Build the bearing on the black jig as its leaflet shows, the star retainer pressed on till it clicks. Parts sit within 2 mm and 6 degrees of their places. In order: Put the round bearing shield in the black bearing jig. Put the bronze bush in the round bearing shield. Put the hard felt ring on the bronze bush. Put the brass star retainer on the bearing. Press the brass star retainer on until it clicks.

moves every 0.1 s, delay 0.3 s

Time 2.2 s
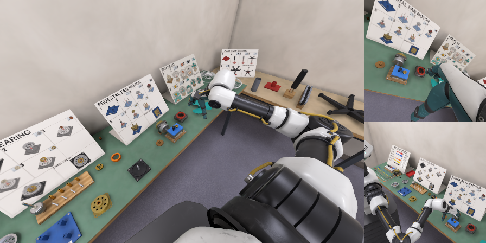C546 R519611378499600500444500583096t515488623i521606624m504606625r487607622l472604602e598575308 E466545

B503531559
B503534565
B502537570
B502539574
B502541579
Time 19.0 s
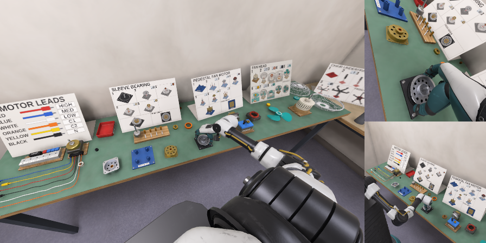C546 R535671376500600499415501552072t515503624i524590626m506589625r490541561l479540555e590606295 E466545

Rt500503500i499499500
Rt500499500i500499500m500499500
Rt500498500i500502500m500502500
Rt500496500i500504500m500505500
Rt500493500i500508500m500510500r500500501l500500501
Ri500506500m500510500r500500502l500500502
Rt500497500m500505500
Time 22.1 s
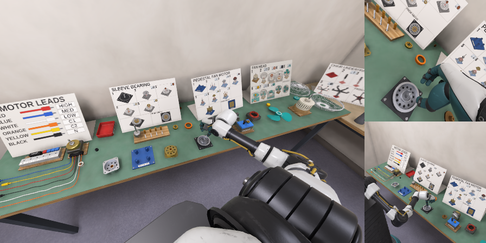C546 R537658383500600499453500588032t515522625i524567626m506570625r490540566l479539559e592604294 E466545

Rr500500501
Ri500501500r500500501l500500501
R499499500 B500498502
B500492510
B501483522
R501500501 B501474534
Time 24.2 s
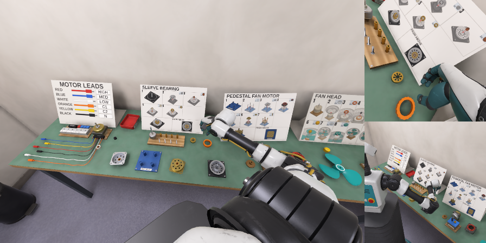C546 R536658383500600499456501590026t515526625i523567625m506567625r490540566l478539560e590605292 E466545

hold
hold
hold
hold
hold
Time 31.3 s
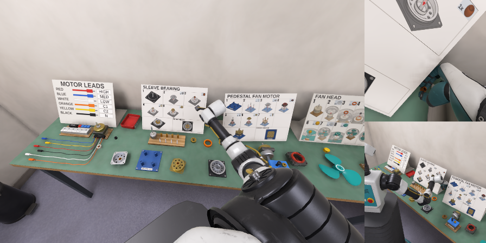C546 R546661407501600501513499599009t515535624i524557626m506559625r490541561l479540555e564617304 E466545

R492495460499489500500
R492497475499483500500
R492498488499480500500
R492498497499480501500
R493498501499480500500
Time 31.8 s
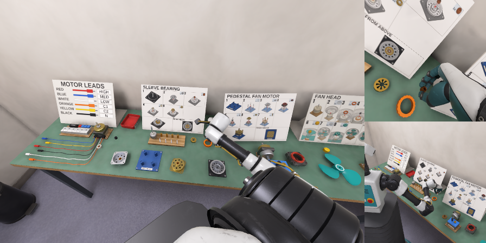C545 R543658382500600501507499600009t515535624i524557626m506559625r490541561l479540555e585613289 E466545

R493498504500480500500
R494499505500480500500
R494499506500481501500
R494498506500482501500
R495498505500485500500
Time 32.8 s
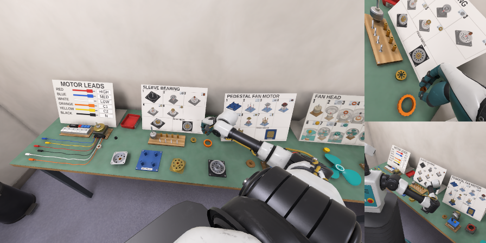C546 R537658382500600500447500585009t515535624i524557626m506559625r490541561l479540555e594601294 E466545

hold
hold
R498499500
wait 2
R499499500
hold
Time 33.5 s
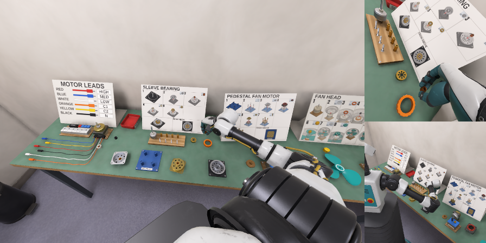C546 R537658382500600500445500583009t515535624i524557626m506559625r490541561l479540555e594601295 E466545

hold
B498503494
B494510480
B488520463
B484528448
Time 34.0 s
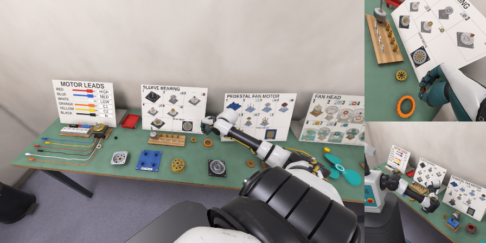C546 R537658382500600500445500583009t515535624i524557626m506559625r490541561l479540555e593601295 E466545

B482532440
B481532439
B483529446
B487522458
Rt499505499r500500499 B493512476
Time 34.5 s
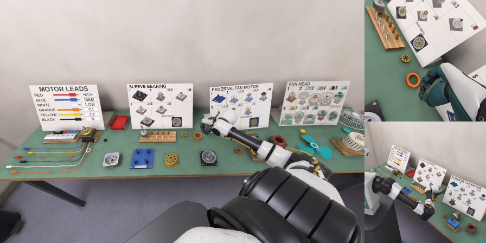C546 R536658382500600500445500583009t515535624i524557626m506559625r490541561l479540555e593601294 E466545

hold
hold
hold
hold
hold
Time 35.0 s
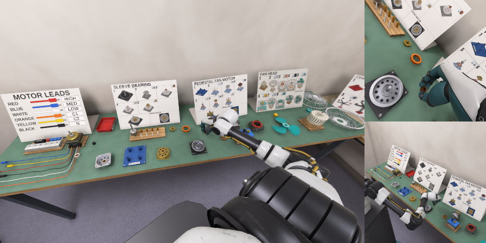C545 R538658384500600500445500583009t514534625i524557626m506559625r490541561l479540555e594602297 E466545

hold
hold
hold
hold
hold
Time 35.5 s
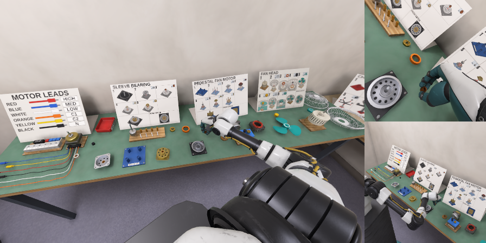C545 R537658382500600500445500583009t514534625i524557626m506559625r490541560l479540555e594601295 E466545

hold
R497498497500497500500
R495499494500494500500
R493500491500489500500t501505499
R491500488500486500500
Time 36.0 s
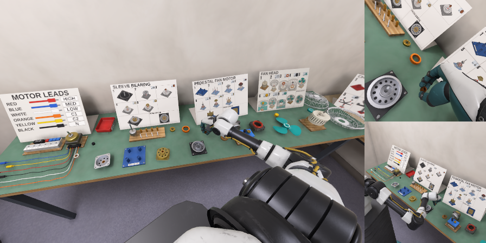C546 R537658382500600500445500583009t514534625i524557626m506559625r490541560l479540555e593601294 E466545

R490500486500483500500
R489500485500481500500
R488501484500481500500
R488500484500481500500
R488500484500481500500
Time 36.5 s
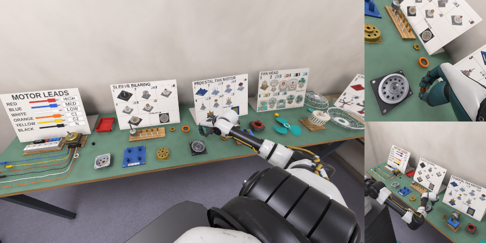C546 R534659378500600500430500571009t515534625i524557626m506559625r490541560l479540555e595599295 E466545

R489500485500481500500
R489501486500482500500
R490500487500484500500
R492500489500487500500
R494499492500491500500
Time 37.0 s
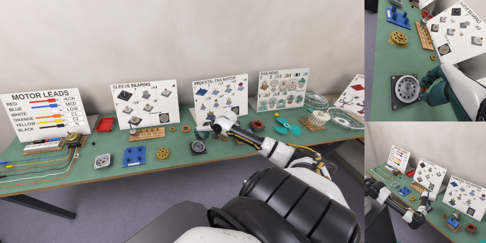C546 R529660371500600500412500547009t515534625i524557626m506559625r490541560l479540555e595598296 E466545

hold
R498499499
R499499500499500500500
hold
hold
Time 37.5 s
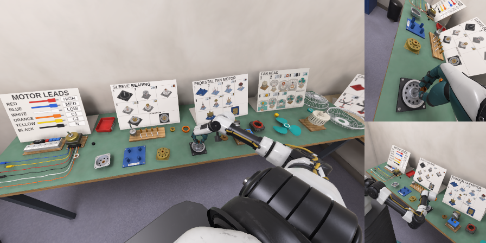C546 R525660366500600501403500526009t515534625i524557626m506559625r490541560l479540555e594599296 E466545

R499499499
hold
hold
R499499499
Rt502506498i500498499
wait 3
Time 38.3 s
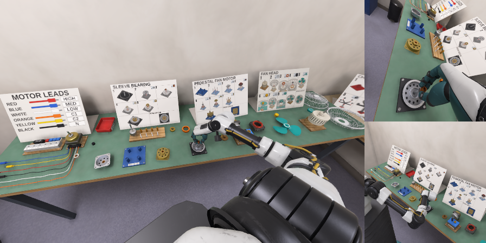C546 R525660366500600500403500526009t515534625i524557626m506559625r490541560l479540555e593600297 E466545

R500502499
R501505498
R500507498t499505499i499497499
R499507498
R499509499
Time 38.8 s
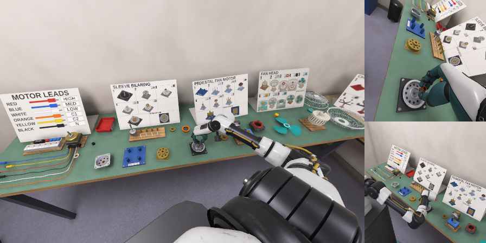C546 R525661366500600500403500526008t516535624i524558626m506559625r490541560l479540555e593600296 E466545

R500512500
R499512500
R499509499
R499504499
hold
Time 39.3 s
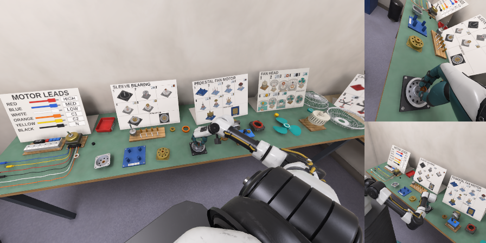C546 R526666365500600500403500526009t515535625i524557625m506559625r490541560l479540555e591604294 E466545

hold
hold
hold
Rt500503500i500499500m500498500
Rt500501500i500500501m500499500
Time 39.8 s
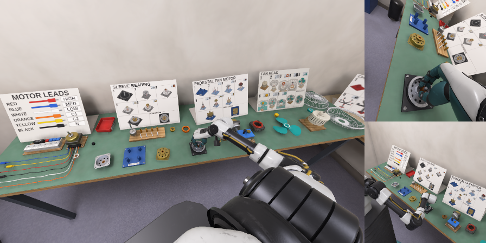C546 R526669365500600500403500526009t515535625i524557625m506559625r490541560l479540555e589607294 E466545

Rt500498500i500502500m500502500
Rt500496499i500504499m500505499
Rt500495499i500505499m500505499
Rt500496500i500505500m500503500r500500501
Rt500498500r500500502l500500502
Rr500499504l500499503
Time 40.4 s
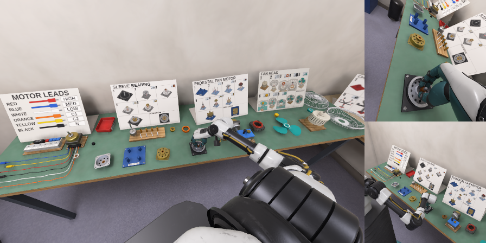C546 R526669365500600500403500526013t515532625i524559625m506562625r490541560l479540555e589607294 E466545

Rt501501500m500499500
Rl500499502
Rr500500502
Rl501500501
hold
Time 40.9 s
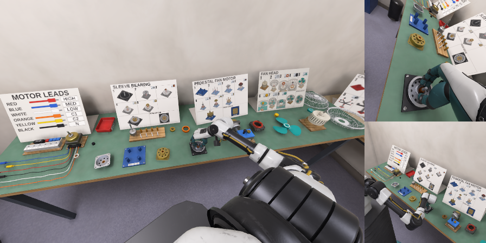C546 R526669365500600500403500526020t515529625i524564625m506564625r491540564l478539558e589607294 E466545

hold
Rl500500501
hold
R499498500
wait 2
R500499500
hold
R499497500t500494500i500506500m500506500
R499490499t500491500i500509500m500509500
R498481498
R495474492
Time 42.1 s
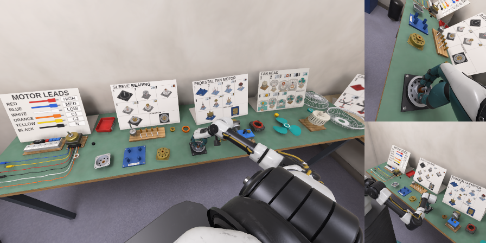C546 R526669366500600500403500526019t515530625i524564625m506564625r491540566l479539560e589607294 E466545

R491472484
R489481480
R490491481
R493498488
hold
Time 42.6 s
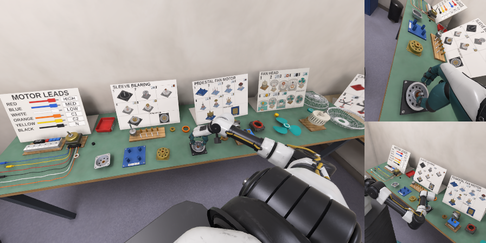C546 R524659362500600500403500526037t515521625i524573625m506573625r491540566l479539560e595598295 E466545

R498499499
hold
hold
B502502503
B507506511
B514512523
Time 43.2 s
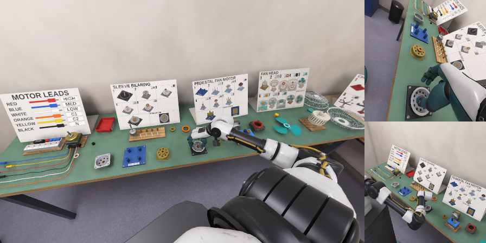C546 R522658358500600500403500526037t515521625i524573625m506573625r491540566l479539560e598596295 E466545

B522519536
B529525547
B536531557
B540536565
B543539571
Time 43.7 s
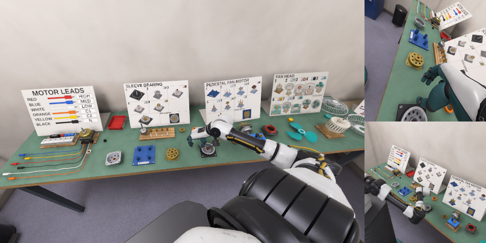C545 R520658358500600500403500526037t515521625i524573625m506573625r491540566l479539560e598597293 E466545

B546542576
B546543578
B546542577
B545541575
B543539571
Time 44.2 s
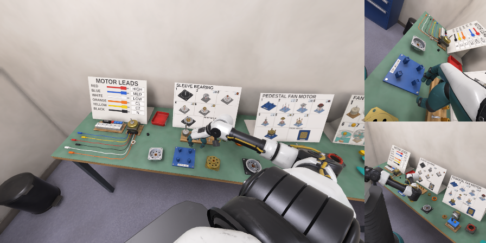C546 R521658357500600500403500526037t515521625i524573625m506573625r491540566l479539560e602596290 E466545

B538535564
R501498498 B534530557
B528525547
B522519535
B515512523
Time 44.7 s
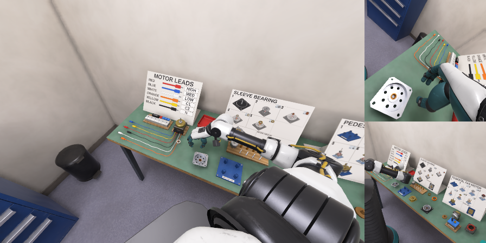C546 R522658357500600500403500526037t515521625i524573625m506573625r491540566l479539560e603596291 E466545

B507505511
hold
hold
hold
hold
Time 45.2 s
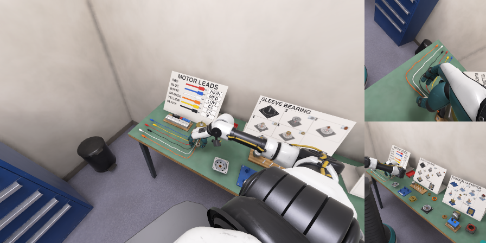C546 R523658358500600500403500526037t515521625i524573625m506573625r491540566l479539560e600595294 E466545

hold
R499500506
R502501513
R504502522500501500500
R504504527500502500500
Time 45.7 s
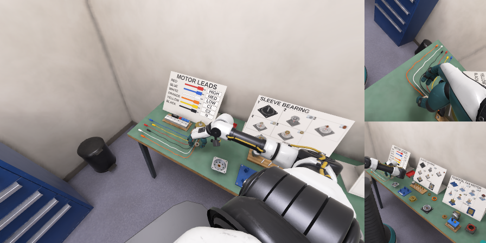C545 R522658358500600500403500526037t515521625i524573625m506573625r491540566l479539560e598596295 E466545

R503511527
R502518521500501499500
R500518511
R499514503
R499507499
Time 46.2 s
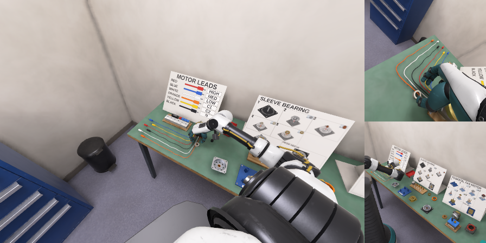C546 R524662369500600499404500528037t515521625i524573625m506573625r491540566l479539560e590604297 E466545

hold
hold
R502504499t500502500
R503510499t500506499i500498499m500498499r499501499l500500499
R502513499t500502500i500499500m500499500r499500500l500500499
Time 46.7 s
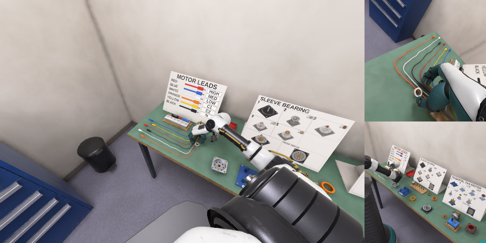C546 R524667371500600500404501528037t515521625i524573625m506573625r491540566l479539560e584610296 E466545

R500512499t500504499i500498500m500498500r500500499
R499507499r500500498l500500498
Rt500498500i500499500r500500501l500500501
hold
Rt500503501i500495500m500495500
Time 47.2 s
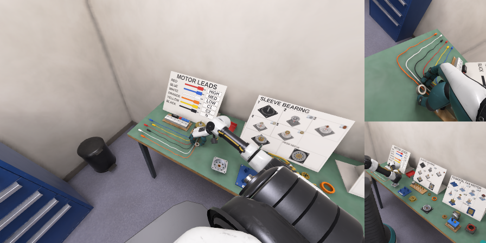C546 R525673371501600500404501528031t515525624i524571625m506571625r490540565l479539559e582612295 E466545

Rt500501500i500499500m500499500
Rt500504500i500499500m500499500r500500498l501500498
Rt500504500i500496500m500496500r500500499l501500500
Ri500496500
Rt500504500i500496500m500495500r500500501
Rt500499500i500495500m501500500
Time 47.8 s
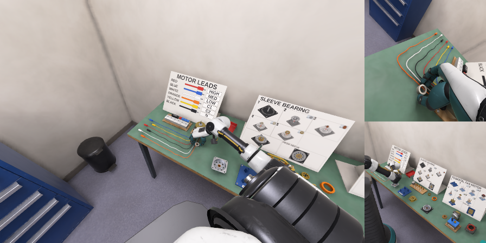C546 R525673371500600500404501528027t515526624i524568625m506568625r490540566l479539560e581613295 E466545

Rt500503499i500499499m500499499
Rt500505498m500498499r500501498l500500498
Rt500507499i499500500r500500497
Rt500505499i499498500r500500497l500500497
Rt500503500r500500497
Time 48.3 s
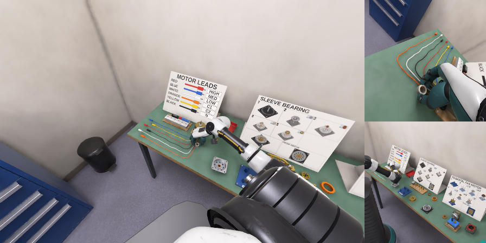C546 R525673371500600500404501528021t515528625i524563625m507565625r490540566l479539560e581613295 E466545

Rm500497499l500501498
Rr500501498
R499496499
R499492500
R499488500
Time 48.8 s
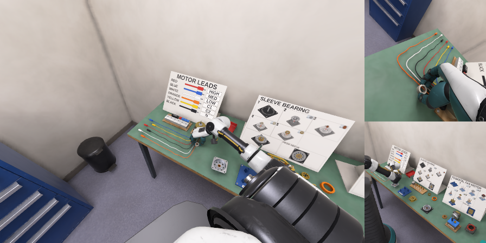C546 R525673371501600500404501528020t515530624i524564625m507564625r490540562l479539556e581613295 E466545

R500486499
R500486499
R499487499
R499490499
hold
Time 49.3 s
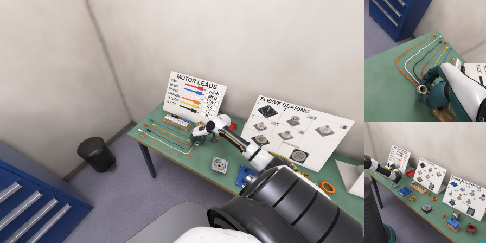C546 R525670371501600500404501528019t515530625i523564625m507564625r490541561l478540556e583611296 E466545

hold
hold
R499489500
R499478500
R500463500
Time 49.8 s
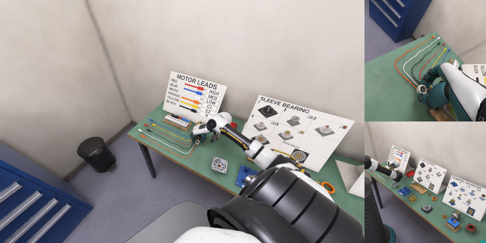C546 R525666371501600500404501528019t515530625i523564625m507564625r490541561l478540556e585608297 E466545

R500452500
R500446501
R499448503
R500461507
R500476510500499501500
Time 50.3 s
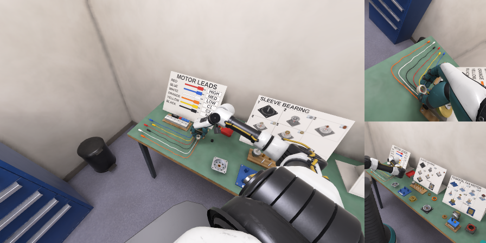C546 R525653371501600500404501528019t515530625i523564625m507564625r490541561l478540556e592598300 E466545

R500489508
hold
hold
hold
hold
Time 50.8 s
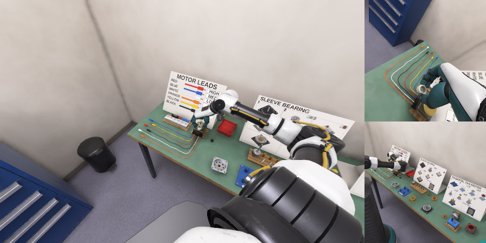C546 R525637375500600500404500527019t515530625i523564625m507564625r490541561l478540556e597583306 E466545

B498498495
B494495485
B489492474
R502498498 B484489463
B480486453
B477484445
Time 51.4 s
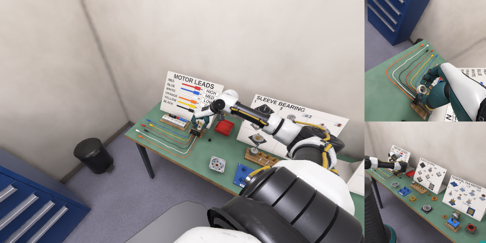C546 R526637375500600500404500527019t515530625i523564625m507564625r490541561l478540556e597583307 E466545

B474482437
Rt501504499m500499500l500500499 B470481430
B468479426
B467478423
B466478421
